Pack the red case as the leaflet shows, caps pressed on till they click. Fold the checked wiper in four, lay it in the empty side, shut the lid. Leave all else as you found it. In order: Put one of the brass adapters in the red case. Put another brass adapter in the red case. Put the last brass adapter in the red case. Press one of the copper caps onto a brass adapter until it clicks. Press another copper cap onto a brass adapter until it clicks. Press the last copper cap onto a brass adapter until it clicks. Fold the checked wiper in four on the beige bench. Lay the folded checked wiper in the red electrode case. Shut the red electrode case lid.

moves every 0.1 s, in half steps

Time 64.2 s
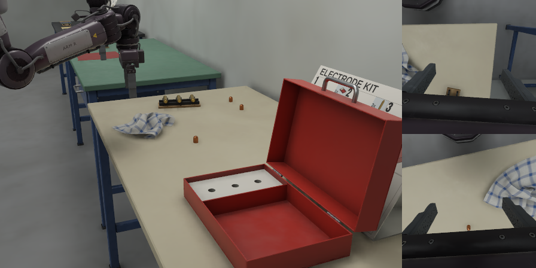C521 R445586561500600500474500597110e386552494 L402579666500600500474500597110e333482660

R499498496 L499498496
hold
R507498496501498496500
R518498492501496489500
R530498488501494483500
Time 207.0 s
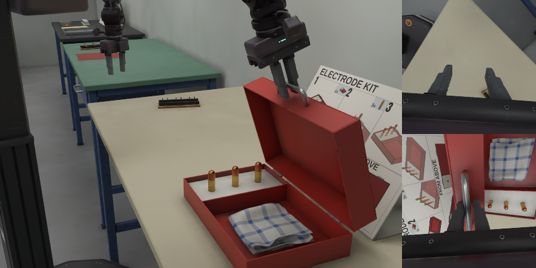C521 R540561456532594512412534466014e451468439 L413595670500600500557500582055e351487676

R412528468503500495500
R414534469504500494500
R419540470504500494500
R423548471502500493500
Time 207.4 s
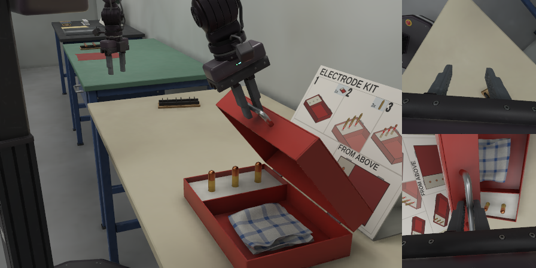C521 R521569449536592514414538467014e435464437 L413596670500600500557500582055e351487676

R427556471502500493500e455506498
R431560474503500495500e463514497
R437566476503500495500e478520497
R444572478502500493500e488528496
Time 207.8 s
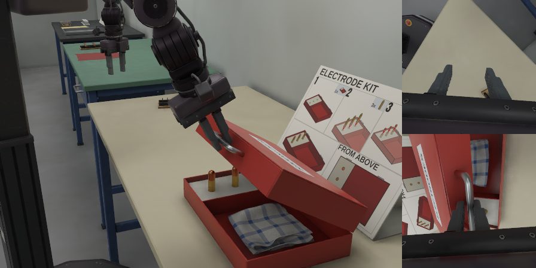C521 R507584444540590515416543467014e426466436 L413596670500600500557500582055e351487676

R451574480502500493500e492534494
R459572484503500495500
R467566488503500495500
R476558491501500496500
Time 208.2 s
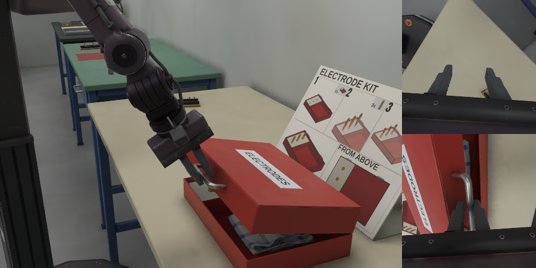C521 R499600440544588517418547468014e426474435 L414596670500600500557500582055e351486676

R482548496501500496500
R486538496
R491532497501500497500e492534501 Le500502500
R494526496e461550504
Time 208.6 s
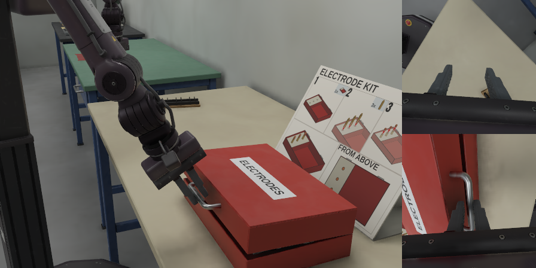C521 R496609440546587518419549468015e426482435 L414596670500600500557500582055e351487676

R495522497e448556509
R496520499501500497500e455550511
R496518499e466544511
R493518498e475540513
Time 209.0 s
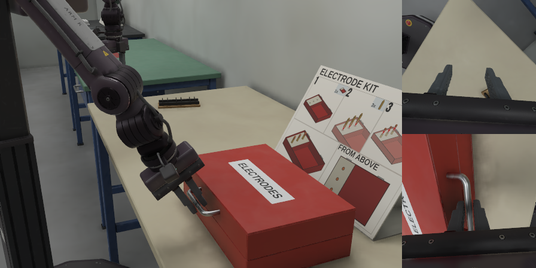C521 R496614439547586518419550469014e417494437 L413595670500600500557500582055e351487676

R496512499
hold
hold
hold
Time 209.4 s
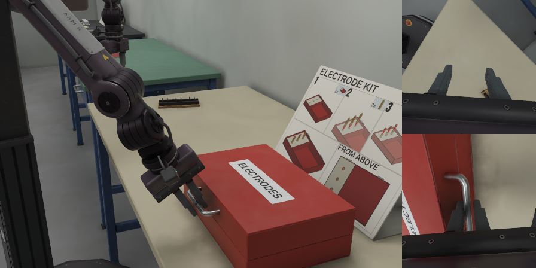C521 R496615440547586518420550468015e416497438 L413596670500600500557500582055e351486676

R493500498500502500517
hold
hold
hold
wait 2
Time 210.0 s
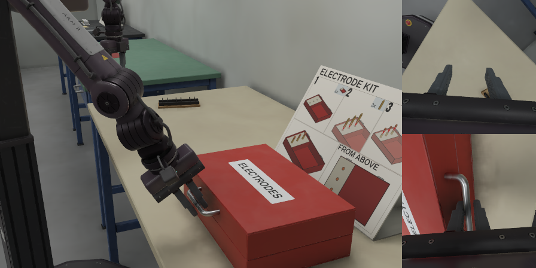C521 R496615440547586518420551469015e415497438 L414596670500600500557500582055e351486676

hold
hold
hold
hold
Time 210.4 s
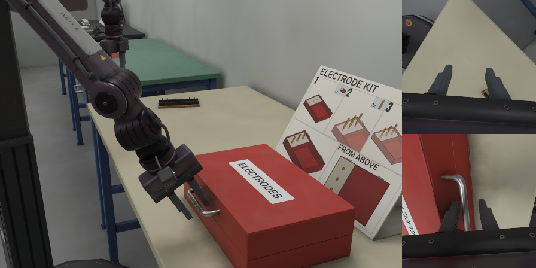C521 R495615439547586518419550469032e415497438 L413596670500600500557500582055e351486676

R497496499
R487474494
R479448488500500500540e485448494
R480430479498500507540e510418486
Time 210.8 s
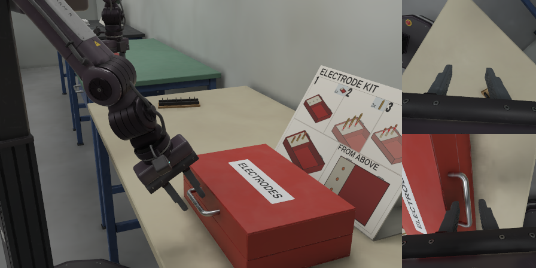C521 R493607437546587517419549469032e413491438 L414596670500600500557500582055e351486676

R491422472494500515540e534400489 Le497510499
R502418468494498519540e542400494
R509414463492500521540
R510414461491500524540
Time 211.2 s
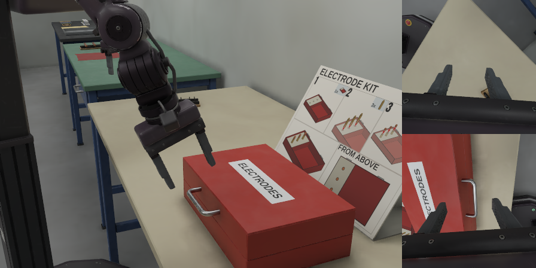C521 R493589429532594512412534466083e420470436 L414596670500600500557500582055e351486676

R507420464492500521534
R501450477496500512500
R497482491499500504500
hold
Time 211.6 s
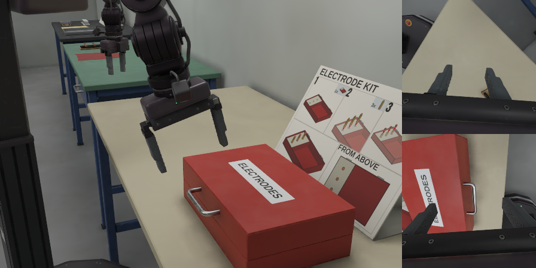C521 R494580425524597509410526465110e424461438 L413596670500600500557500582055e351486676

hold
hold
hold
R500500500
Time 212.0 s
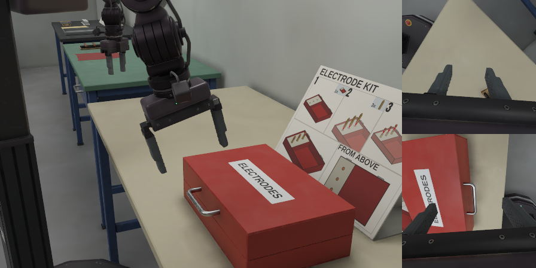C521 R494580425524597509410526465110e424461438 L414596670500600500557500582055e351486676

hold
R497500499
hold
hold
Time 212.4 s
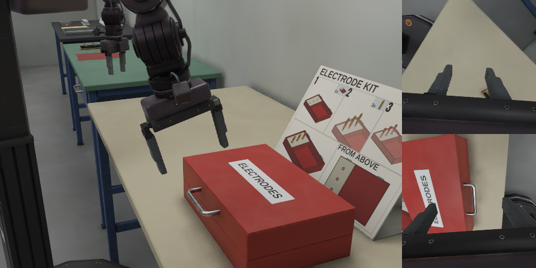C521 R494580425524597509410526465110e425462438 L414596670500600500557500582055e351486676

hold
hold
hold
hold
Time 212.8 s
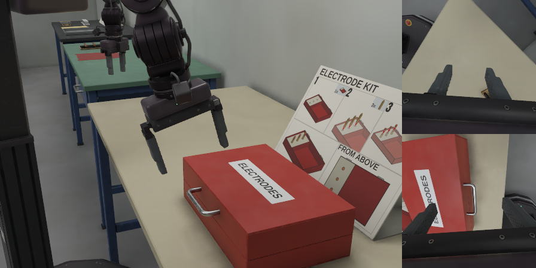C521 R494580425524597509410526465110e425462438 L414596670500600500557500582055e351486676

hold
hold
hold
hold
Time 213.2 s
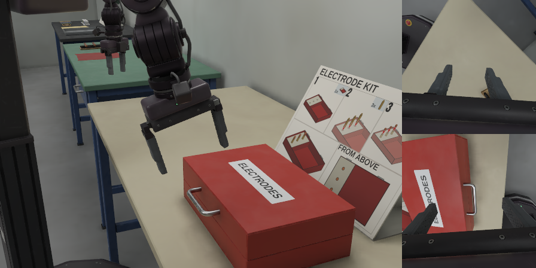C521 R494580425524597509410526465110e425462438 L414596670500600500557500582055e351486676

done
